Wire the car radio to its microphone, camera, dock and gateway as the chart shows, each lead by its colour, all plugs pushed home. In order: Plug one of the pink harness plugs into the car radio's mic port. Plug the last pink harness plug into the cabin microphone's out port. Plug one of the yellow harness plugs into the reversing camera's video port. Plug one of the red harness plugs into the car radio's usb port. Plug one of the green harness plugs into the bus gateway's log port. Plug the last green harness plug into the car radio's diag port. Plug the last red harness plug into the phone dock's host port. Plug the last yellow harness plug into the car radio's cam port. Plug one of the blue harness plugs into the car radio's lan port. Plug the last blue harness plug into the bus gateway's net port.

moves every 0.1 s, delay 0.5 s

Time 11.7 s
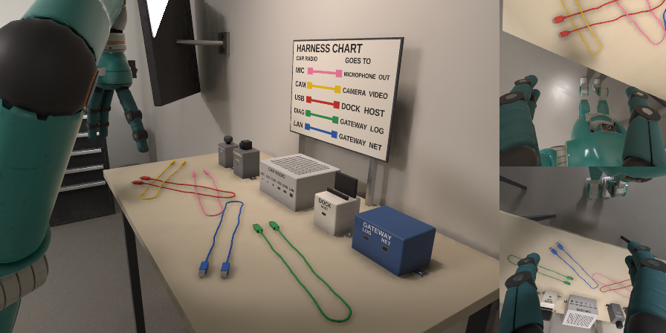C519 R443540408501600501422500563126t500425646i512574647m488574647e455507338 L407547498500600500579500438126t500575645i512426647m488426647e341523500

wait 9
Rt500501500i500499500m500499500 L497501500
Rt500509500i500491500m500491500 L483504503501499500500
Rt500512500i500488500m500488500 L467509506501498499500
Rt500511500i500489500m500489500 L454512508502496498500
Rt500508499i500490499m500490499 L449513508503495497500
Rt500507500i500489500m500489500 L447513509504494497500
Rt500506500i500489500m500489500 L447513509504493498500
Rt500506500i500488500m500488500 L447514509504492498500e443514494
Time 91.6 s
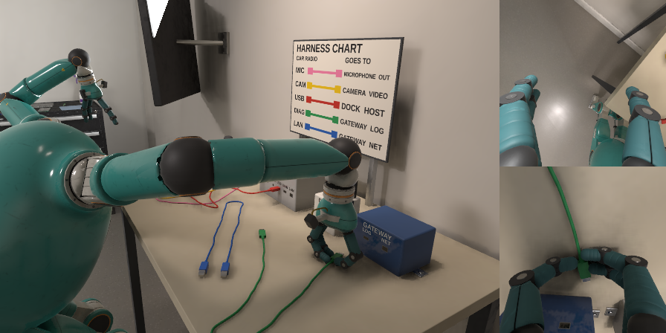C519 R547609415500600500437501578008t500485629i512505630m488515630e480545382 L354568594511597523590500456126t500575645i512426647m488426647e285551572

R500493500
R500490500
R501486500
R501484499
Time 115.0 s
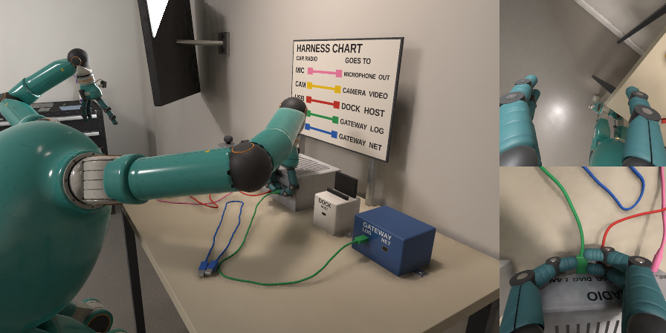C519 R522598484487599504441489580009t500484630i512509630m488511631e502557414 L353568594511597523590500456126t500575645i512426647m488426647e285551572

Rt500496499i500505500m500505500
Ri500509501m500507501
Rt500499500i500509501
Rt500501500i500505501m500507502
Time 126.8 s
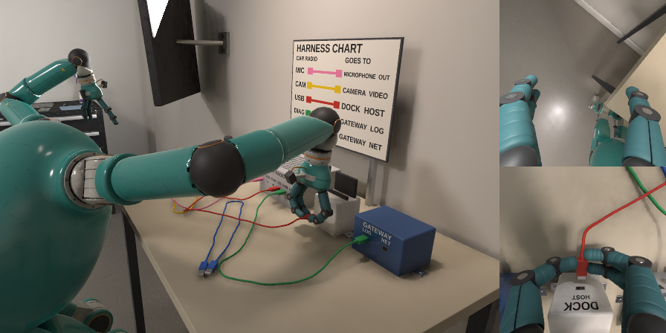C519 R537599444491600501441493581008t500485629i512509629m488512631e490549392 L354568594511597523590500456126t500575645i512426647m488426647e285551572

R504505502
R503505502
R503502502
R504500502
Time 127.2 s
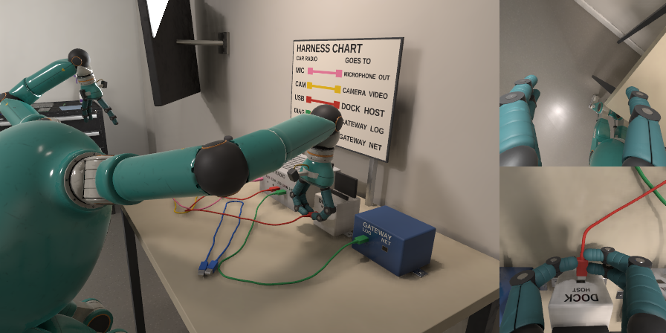C519 R539597446492600501441495581008t500485629i512509629m488512631e491550393 L354568594511597523590500456126t500575645i512426647m488426647e285551572

R505500503
R505500503
R505500503
hold
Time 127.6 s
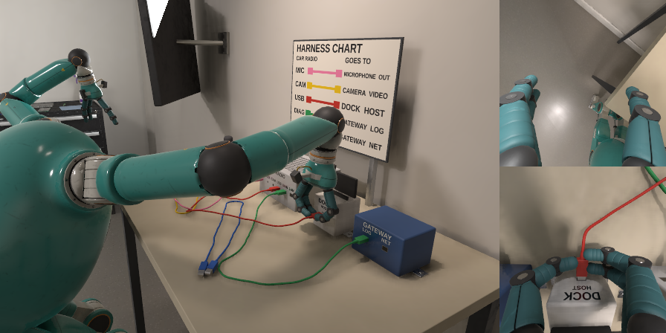C519 R541599446493600501441495581008t500485629i512509630m488512631e492551395 L354568594511597523590500456126t500575645i512426647m488426647e285551572

hold
hold
R505500503t500512493i500492496m500488494
R507499504t500513493i500491496
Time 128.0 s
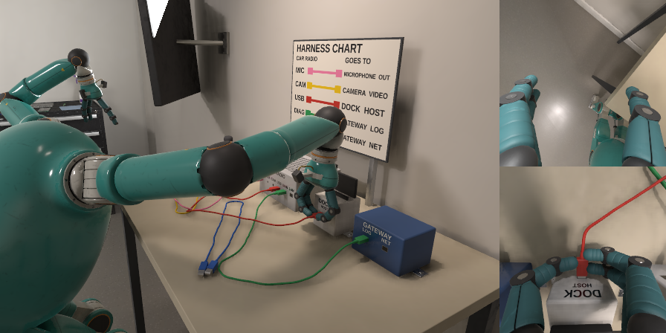C519 R542599447492600500441495581008t500485629i512509629m488512631e493551396 L354568594511597523590500456126t500575645i512426647m488426647e285551572

R508499505m500487493
R507500505t500513492
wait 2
R506500504
hold
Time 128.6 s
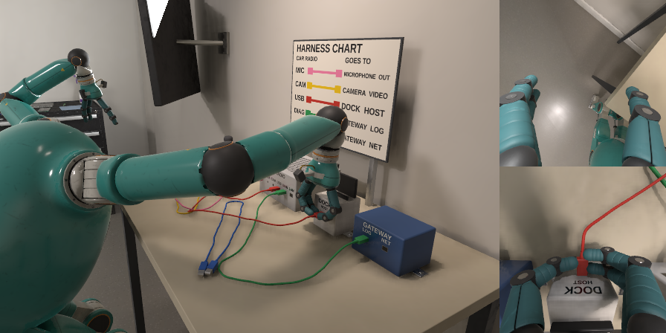C519 R543599447492600500441495581008t500485629i512509630m488512631e494551397 L354568594511597523590500456126t500575645i512426647m488426647e285551572

hold
R503499503
R501499501i500490495
R500500501t500509494i500495497m500491495
Rt500501498i500503499m500499497
Rt500496500i500509500m500505499
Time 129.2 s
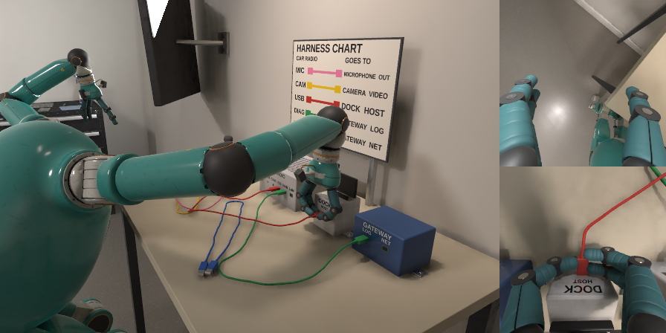C519 R543599447492600500441495581008t500486630i512509630m488512632e494552397 L353568594511597523590500456126t500575645i512426647m488426647e285551572

Rt500495500i500510501m500506499
Rm500506500
Ri500503501m500503500
hold
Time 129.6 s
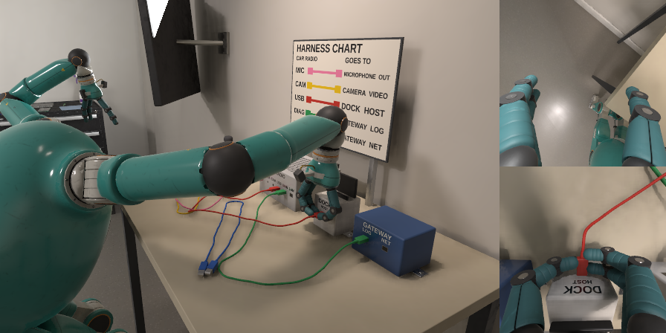C519 R542599447493600500441495581008t500485630i512509630m488512632e493551397 L354568594511597523590500457126t500575645i512426647m488426647e285551572

hold
Rt500501500
hold
hold
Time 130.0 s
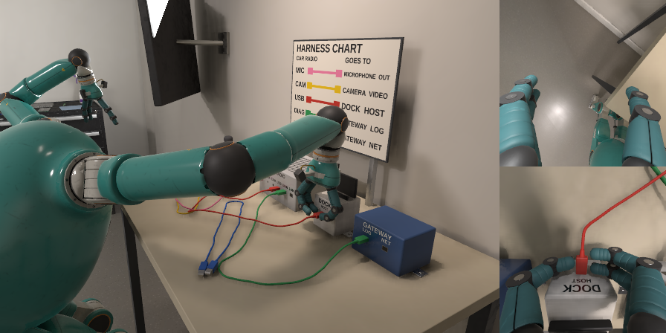C519 R543599448493600501441495581020t500481629i512518630m488518630e494551397 L354568594511597523590500457126t500575645i512426647m488426647e285551572

R500496500
R499491500t500495500i500504500m500504500
R492485501t500487501i500513500m500512500
R483481504t500487500i500513500m500513500
R472483516
R464490530
R460496538500499500500
R461499540500497500500
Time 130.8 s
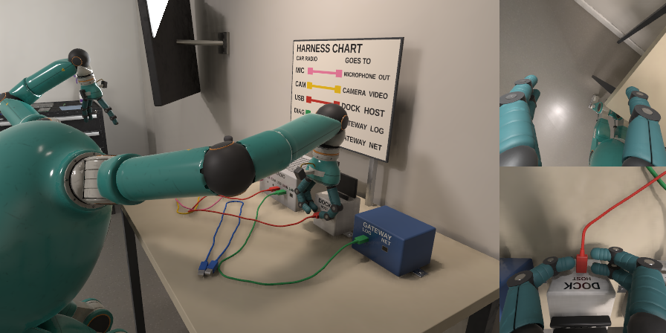C519 R542596448493600500441495581024t500479630i512520631m488520630e493551397 L354568594511597523590500456126t500575645i512426647m488426647e285551572

R461500540500494500500e509499517
R461500540500492500500e510497521
R462500541500489500500e512500525
R462501541500487500500
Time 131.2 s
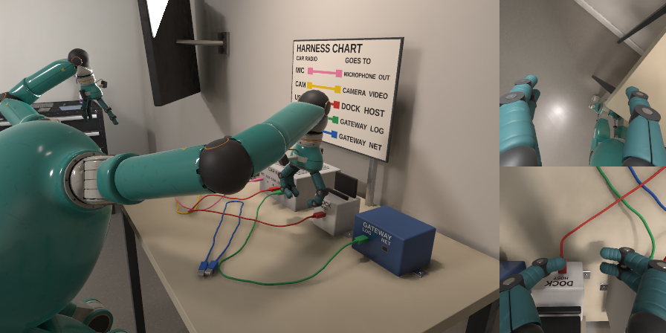C519 R529590456493600501441496581047t500468629i512531631m488532631e493550397 L354568594511597523590500456126t500575645i512426647m488426647e285551572

R461500541501485500500
R461500540501485500500
R461500540500485500500
R462500540500485499500
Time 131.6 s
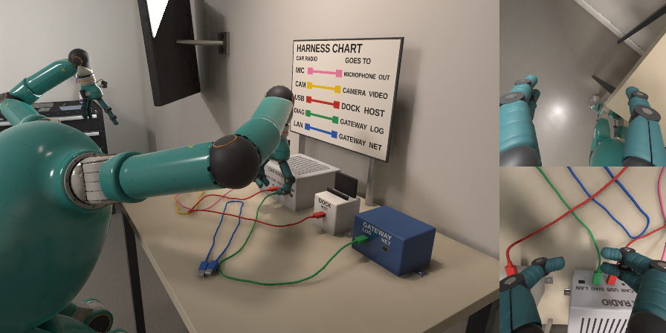C519 R514590472494600500435496576047t500467629i512532631m488532631e496550403 L354568594511597523590500456126t500575645i512426647m488426647e285551572

R461500541501484499500
R461500541501484500500e502499549
R462500540501485500500e498497549
R462500540501485500500
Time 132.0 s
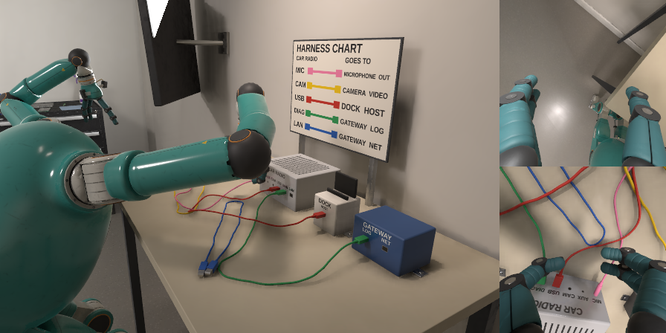C519 R495590491495600498419497559047t500467629i512532631m488532631e503551423 L354568594511597523590500456126t500575645i512426647m488426647e285551572

R461501540501485500500
R461501541501485499500e484488550
R462500540501485499500e480485547
R462499540501485500500
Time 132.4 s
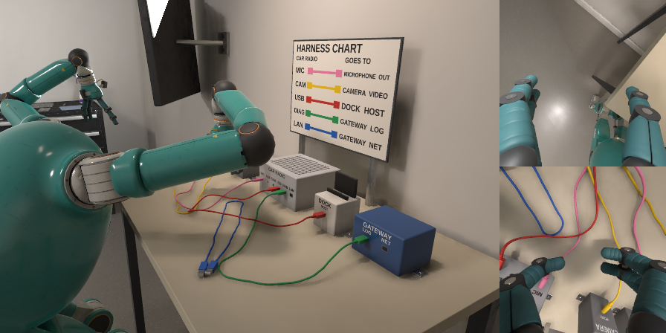C519 R477590509497600498407498538047t500467629i512532631m488532631e503550445 L354568594511597523590500457126t500575645i512426647m488426647e285551572

R461502540501485500500
R462503540501485499500
R464506538502485499500
R466510534502486500500
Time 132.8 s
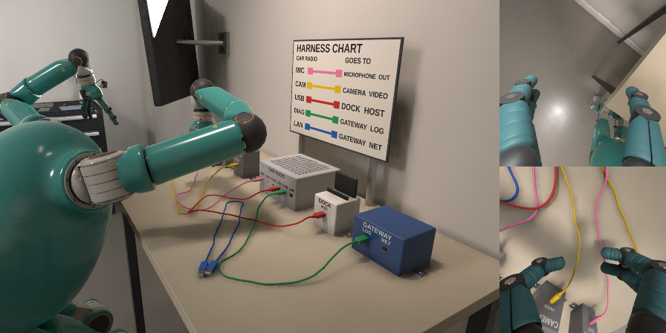C519 R462591524498600498402499519047t500467629i512532631m488532631e499548462 L354568594511597523590500457126t500575645i512426647m488426647e285551572

R472512528501488500500
R478513522501490500500
R485511515501493500500
R490508509501496500500
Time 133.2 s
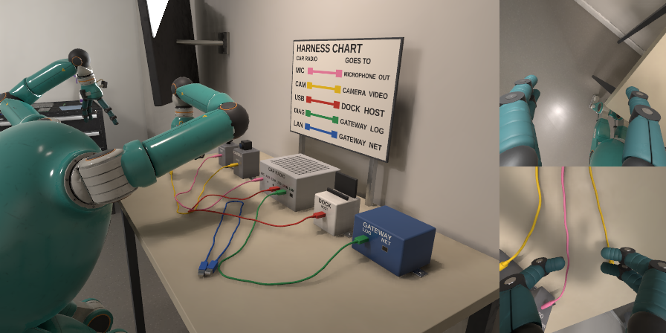C519 R445591541500600498400500496047t500467629i512532631m488532631e487547482 L354568594511597523590500457126t500575645i512426647m488426647e285551572

R495504505
hold
hold
hold
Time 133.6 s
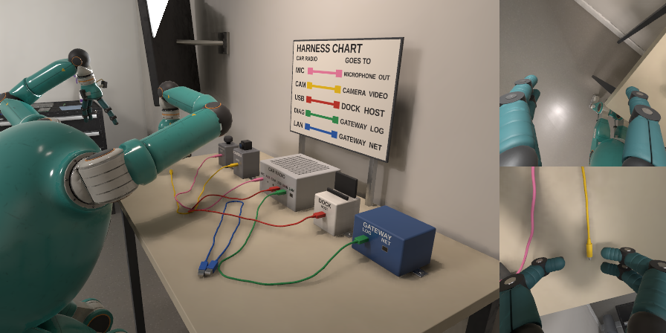C519 R433596553500600499403500477047t500467629i512532631m488532631e476549495 L354568594511597523590500457126t500575645i512426647m488426647e285551572

hold
R500509494500501500500t500507500i500492500m500492500
R501518488500502500500t500511500i500489500m500488500
R501523488500502500500t500512500i500488500m500488500
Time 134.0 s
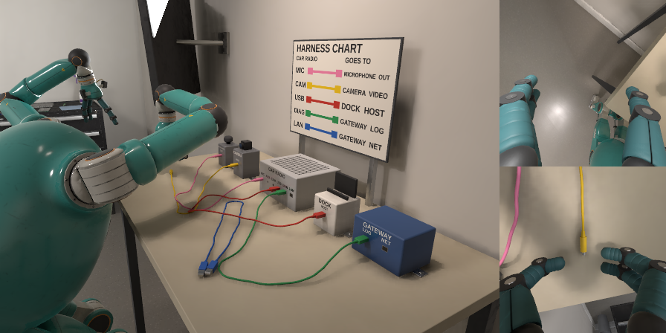C519 R430598556500600500403500474047t500467629i512532631m488532631e474550498 L354568594511597523590500456126t500575645i512426647m488426647e285551572

R500522492t500502499i500499499m500500499
R500517496500501500500t500506497i500496497m500497498
R500512498t500499500i500497500m500497500
R500506500t500501501m500496501
Rt500499501i500500501m500500501
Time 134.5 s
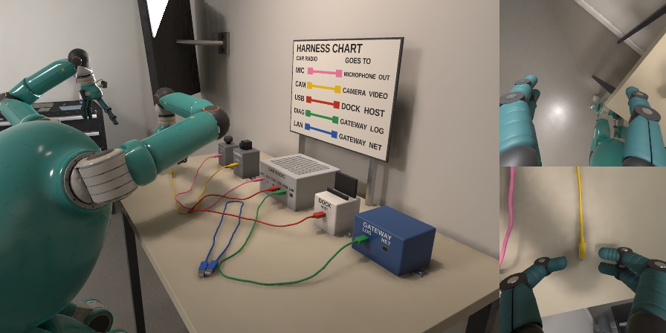C519 R430603553500600500403500476033t500475630i512524631m488524631e477554496 L354568594511597523590500456126t500575645i512426647m488426647e285551572

R501502500t500506498i500496499m500496499
Rt500510496i500493497m500493497
Rt500508497
Ri500495499m500496499
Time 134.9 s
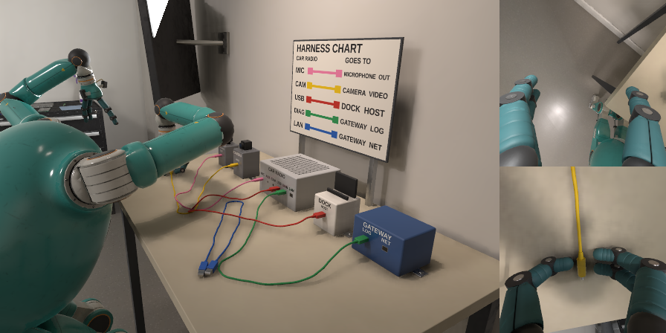C519 R430609551500600500403500477024t500479628i512520630m488520629e478556495 L354568594511597523590500456126t500575645i512426647m488426647e285551572

Rt500501500m500498500
Rt500500501i500500501m500499501
Ri500499501
Rt500501501m500498501
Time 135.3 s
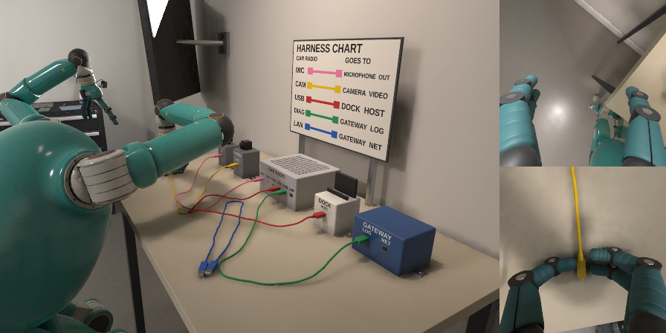C519 R430610551500600500403500477011t500486626i512514628m488514628e478557495 L354568594511597523590500456126t500575645i512426647m488426647e285551572

Rt500502500i500498500
Rt500503500i500498500m500497500
hold
Ri500498500m500497500
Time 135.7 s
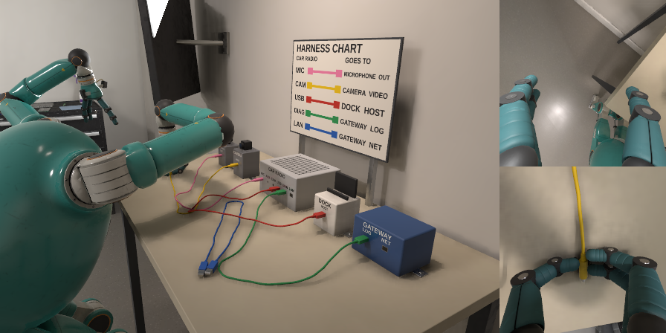C519 R430610551500600500403500477009t500487627i512512628m488513628e478556495 L354568594511597523590500456126t500575645i512426647m488426647e285551572

hold
Ri500498500m500497500
R500499500t500503499
R500497500i500497499
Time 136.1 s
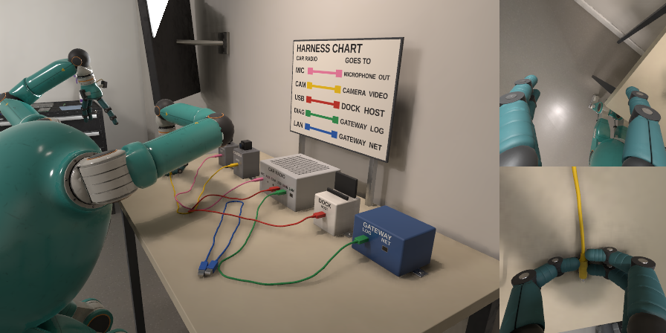C519 R430610551500600500403500477007t500488627i512511629m488512629e478556495 L354568594511597523590500456126t500575645i512426647m488426647e285551572

R500494500
R500490500t500504499i500497499m500496499
R500486501
R500483501i500497499
R500483500
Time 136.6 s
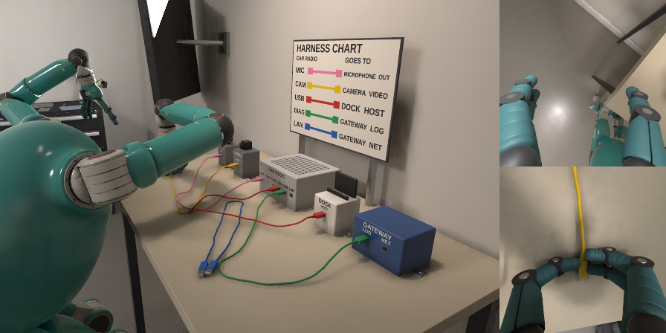C519 R430609551500600500403500477006t500488628i512511630m488512630e478556495 L354568594511597523590500456126t500575645i512426647m488426647e285551572

R501485500i500496499m500495498
R500488500
R500492500
hold
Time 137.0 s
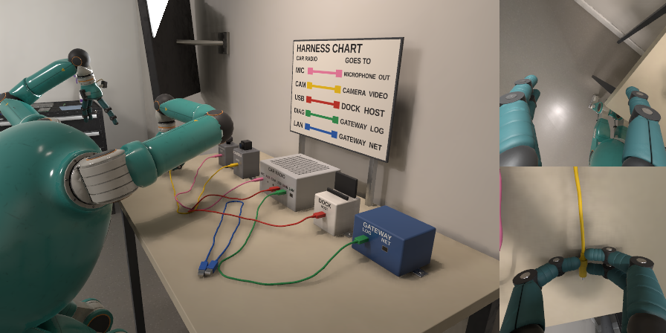C519 R430604552500600500403500477006t500488628i512510630m488512630e478554495 L354568594511597523590500456126t500575645i512426647m488426647e285551572

hold
hold
R507494493500501500500t500507497i500494497m500493497
R516488485500502500500t500508495i500493496m500493496
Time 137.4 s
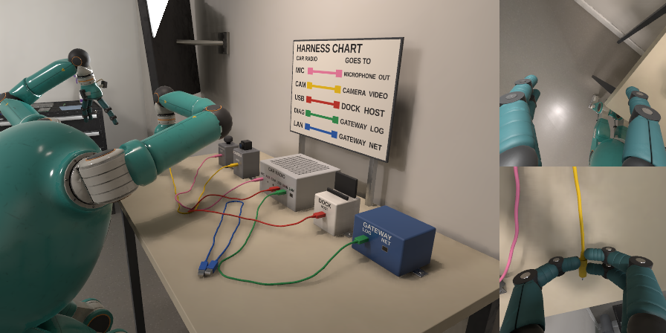C519 R430599551500600500403500477005t500488629i512510630m488511631e477551495 L354568594511597523590500456126t500575645i512426647m488426647e285551572

R527485476500506499500m500492496
R534487470500511498500t500508495
R537492467499516497500
R538497466499520496500
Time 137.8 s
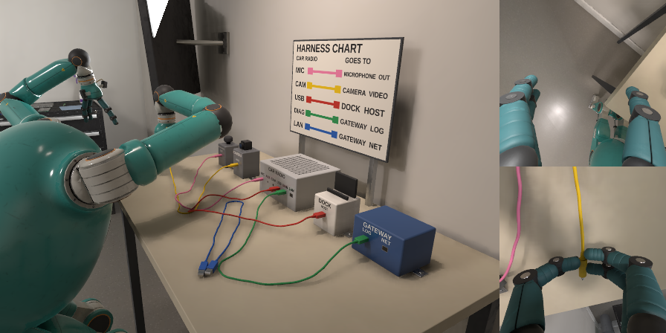C519 R431598551500600500403500477005t500488629i512510631m488511631e477550495 L354568594511597523590500456126t500575645i512426647m488426647e285551572

R538499465499522495500
R538500465498523495500e516490461
R539500465497523495500e512483458
R539500465497522496500e510487458
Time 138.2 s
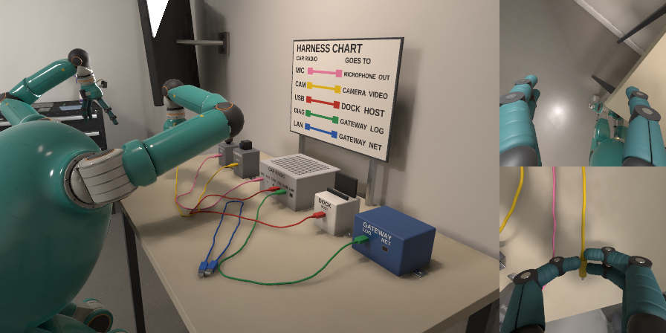C519 R443592540502600501401502489004t500489628i512509630m488511631e486547485 L354568594511597523590500456126t500575645i512426647m488426647e285551572

R539499465498522496500
R539500466497523496500
R539500466496523496500e503491463
R538500466496522496500e501491464
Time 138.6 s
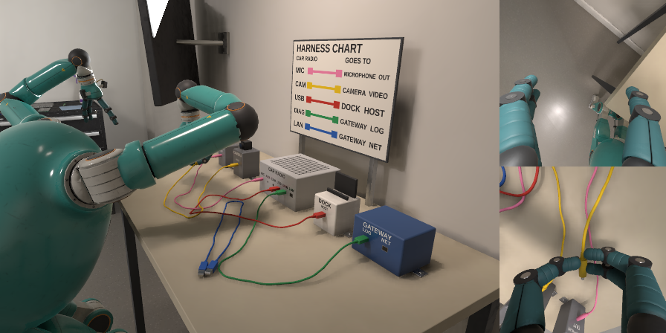C519 R460592525509600497403509522004t500489629i512509630m488511631e495545468 L354568594511597523590500456126t500575645i512426647m488426647e285551572

R539499466497522496500e502499466
R539501467496521497500e502504470
R539504471497518498500
R536507477497514498500
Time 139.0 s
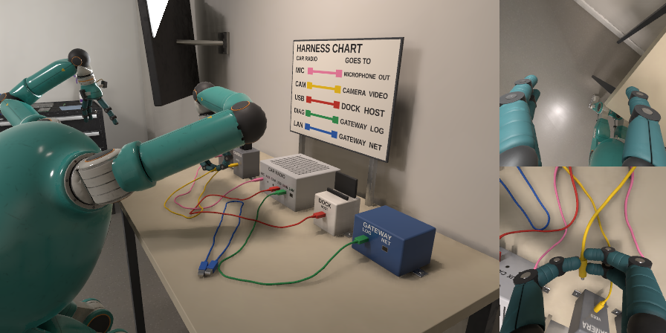C519 R480592509512599488419517556004t500489629i512509630m488511631e500540447 L354568594511597523590500456126t500575645i512426647m488426647e285552572

R530511488498508499500
R525514497
R517512503500501500500
R510509504
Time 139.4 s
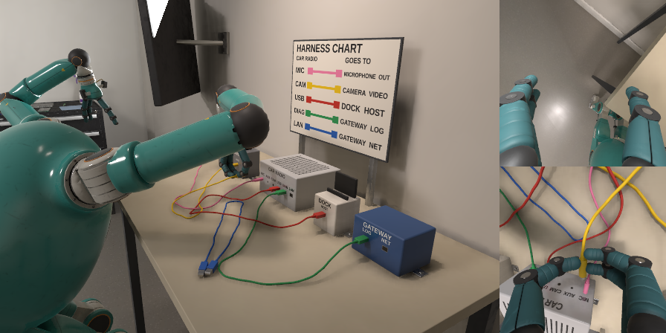C519 R495592496511597481438522575004t500489629i512509630m488511631e501540436 L354568594511597523590500456126t500575645i512426647m488426647e285551572

R504505503500500499500
hold
hold
hold
